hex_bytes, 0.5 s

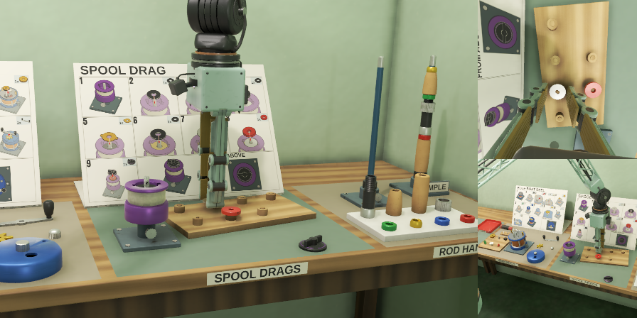R -39 346 1168, 0 100 0, 31 0 -95, 43. Camera 1170, 1 23 97, 100 -4 0

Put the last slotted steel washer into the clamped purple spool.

8038067987FD7FD82CD60
